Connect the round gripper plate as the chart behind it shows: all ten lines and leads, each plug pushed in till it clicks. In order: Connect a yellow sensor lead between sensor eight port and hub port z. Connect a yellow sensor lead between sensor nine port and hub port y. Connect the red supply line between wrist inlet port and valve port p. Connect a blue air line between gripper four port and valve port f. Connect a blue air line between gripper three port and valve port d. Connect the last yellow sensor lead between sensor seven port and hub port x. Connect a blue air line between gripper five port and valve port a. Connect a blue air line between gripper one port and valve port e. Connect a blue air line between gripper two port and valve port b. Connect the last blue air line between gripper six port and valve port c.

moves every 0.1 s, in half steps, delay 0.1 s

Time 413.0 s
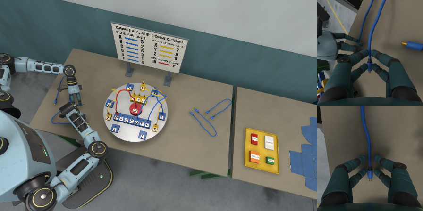C565 R395785343500600500502500600011t518486631i519514631m481516631r481484631e444722284 L387774371506574434457562566002t518508632i519490631m481488630r481511630e315702391

Rt500504500i500496500m500496500r500504500
Rt500504500i500496500m500496500
Rt500504500i500496500m500501500r500499500
Rt500504500i500496500
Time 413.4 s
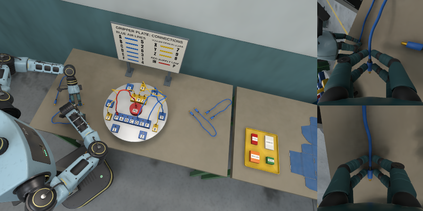C565 R395785343500600500502500600005t518490631i519511631m481514631r481486631e444722284 L387774371506574434457562566002t518508632i519490631m481488630r481511630e315702391

Rt500505500i500495500
Ri500499500
Rt500506500i500500499
Rt500506499i500500499
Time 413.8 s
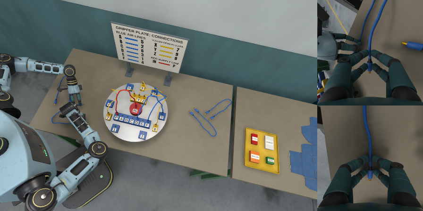C565 R395785343499600500502500600003t518491632i519511632m481515631r481485631e444722283 L387773371506574434457562566002t518508632i519490631m481488630r481511630e315702391

Rt500506499 L500500500
Rt500506499
Ri500499499
Rt500503499
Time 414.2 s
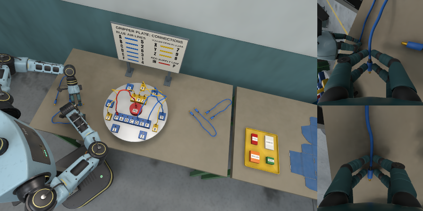C565 R395785342499600500502500600003t518493632i519513631m481515631r481485631e444722283 L387774371506574434457562566002t518508632i519490631m481488630r481511630e316702391

Rt500509496i500486495m500488496r500512496
Rt500517491i500474487m500476489r500524489
Rt500523486i500465479m500468481r500532481
Ri500466479
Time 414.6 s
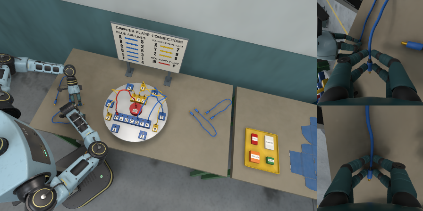C565 R395785342499600500502500600003t518494631i519513631m481512630r481488630e444722284 L387774371506574434457562566002t518508632i519490631m481488630r481511630e316702391

hold
hold
hold
hold
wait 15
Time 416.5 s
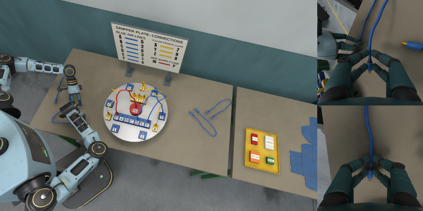C565 R395785342499600500502500600002t518493631i519512631m481512630r481489630e444722284 L387774371506574434457562566002t518508632i519490631m481488630r481511630e316702391

hold
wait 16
R502504501 L506486499507496507500
R502494501 L512470501518492517500
R503478499501502498500 L523448501529486529500
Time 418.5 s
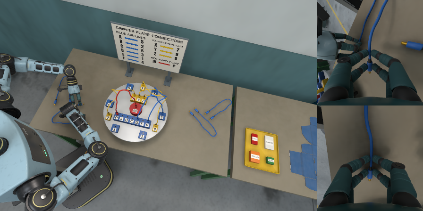C565 R395785343499600500502500600002t518493631i519512631m481512630r481489630e444722284 L387772371505576435455560566002t518508632i519490631m481488630r481511630e316701391

R504458498502502501500e514480505 L534428504535480538500
R503444495502504504500 L547410510531472543500
R507436493500508507500 L555400515521464543500
R517422492502514516500 L562396523509458540500
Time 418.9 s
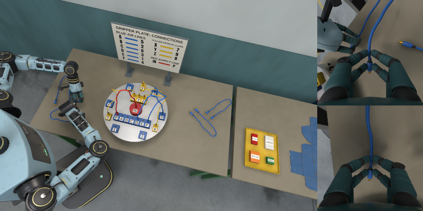C565 R396778343498600501504500600002t518493631i519512631m481512630r481489630e447719284 L393760373494587451435535568002t518508632i519490631m481488630r481510630e323701394

R528408490501520523500 L566396528500452536500e578494517
R542394488503526531500 L563402528494452530500
R553384483506532538500 L561406527490452525500
R558380479509536540500 L559412528487450520500
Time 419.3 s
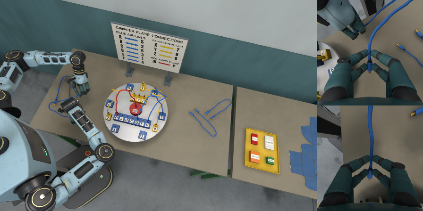C565 R401762341483599503516499599002t518493631i519512631m481512630r481489630e456717276 L405742378490585449413518546002t518508632i519490631m481488630r481510630e336699396

R561380478511538541500 L559418528483450518500
R562382479512538542500 L557422529480448515500
R564384481515538542500 L559426531477448513500
R566386482518540541500 L561428532474446509500
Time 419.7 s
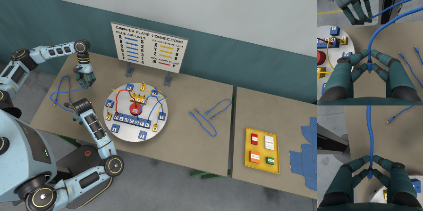C565 R411740338462591517539499592002t518493631i519512631m481512630r481489630e465718263 L415728384499579438402511516002t518508632i519490631m481488630r481510630e344697397

R567386480521540541500e532500420 L562430530474444506500
R570390480526542540500 L564434531471440504500
R574398480529544539500 L568438532468438500500
R578408481532546539500m500478486r500522486 L571444531466434496500
